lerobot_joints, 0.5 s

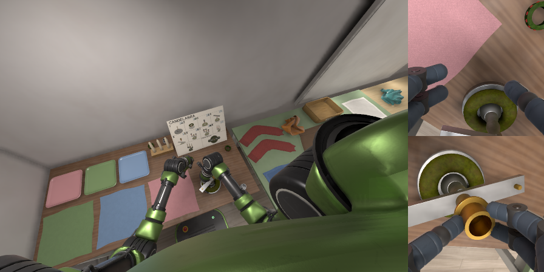R joints -14 -18 107 22 -93 82, 335 -158 180, 11 -29 -95, 38 -87 31, 21, tips 0 -19 144, 12 18 146, -12 20 146. L joints -33 -3 90 16 -50 154, 425 -32 167, 0 0 -100, 60 -80 0, 55, tips 0 37 145, 12 -36 146, -12 -35 146. Torso joints 841. Base. Head -20 58. Camera 97 -24 1073, 50 -18 -85, -34 -94 0
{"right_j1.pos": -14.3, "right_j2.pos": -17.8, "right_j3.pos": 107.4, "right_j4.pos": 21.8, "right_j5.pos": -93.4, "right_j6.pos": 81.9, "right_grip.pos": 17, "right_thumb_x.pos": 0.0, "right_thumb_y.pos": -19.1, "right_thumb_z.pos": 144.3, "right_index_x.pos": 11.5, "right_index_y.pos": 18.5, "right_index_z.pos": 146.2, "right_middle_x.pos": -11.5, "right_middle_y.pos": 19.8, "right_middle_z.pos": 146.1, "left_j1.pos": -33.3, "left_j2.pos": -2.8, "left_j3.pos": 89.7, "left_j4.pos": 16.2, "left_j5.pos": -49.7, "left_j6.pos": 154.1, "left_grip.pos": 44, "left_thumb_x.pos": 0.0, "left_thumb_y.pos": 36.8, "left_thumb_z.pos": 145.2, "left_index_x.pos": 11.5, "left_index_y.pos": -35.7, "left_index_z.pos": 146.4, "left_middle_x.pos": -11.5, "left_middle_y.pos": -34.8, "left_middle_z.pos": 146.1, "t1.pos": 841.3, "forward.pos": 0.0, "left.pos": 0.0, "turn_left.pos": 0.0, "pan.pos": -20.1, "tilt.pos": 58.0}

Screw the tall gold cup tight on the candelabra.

{"right_j1.pos": -14.2, "right_j2.pos": -17.8, "right_j3.pos": 107.5, "right_j4.pos": 20.7, "right_j5.pos": -82.2, "right_j6.pos": 109.4, "right_grip.pos": 5, "right_thumb_x.pos": 0.0, "right_thumb_y.pos": 0.8, "right_thumb_z.pos": 136.3, "right_index_x.pos": 11.5, "right_index_y.pos": 2.1, "right_index_z.pos": 140.1, "right_middle_x.pos": -11.5, "right_middle_y.pos": 2.1, "right_middle_z.pos": 139.2, "left_j1.pos": -33.3, "left_j2.pos": -2.8, "left_j3.pos": 89.8, "left_j4.pos": 16.1, "left_j5.pos": -49.7, "left_j6.pos": 154.2, "left_grip.pos": 44, "left_thumb_x.pos": 0.0, "left_thumb_y.pos": 37.1, "left_thumb_z.pos": 145.2, "left_index_x.pos": 11.5, "left_index_y.pos": -35.9, "left_index_z.pos": 146.4, "left_middle_x.pos": -11.5, "left_middle_y.pos": -35.0, "left_middle_z.pos": 145.9, "t1.pos": 841.4, "forward.pos": 0.0, "left.pos": -0.1, "turn_left.pos": 0.0, "pan.pos": -20.2, "tilt.pos": 58.1}
